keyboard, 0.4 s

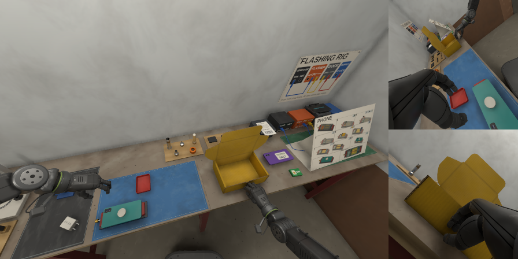R 255 719 274, -20 79 58, -26 -61 74, 12, tips 13 27 104, 18 51 106, 3 52 105, -10 53 102, -23 54 92. L -347 547 200, 0 100 0, -91 0 -42, 42, tips 12 -12 104, 20 -66 106, 5 -66 105, -8 -34 55, -18 -33 50. Base. Camera 1507, 0 72 69, 100 0 0

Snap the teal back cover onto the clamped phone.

R> d14 r28 s42 z33 thumb 0 -14 0 index 0 14 0 middle 0 14 0 ring 0 14 0 little 0 13 0
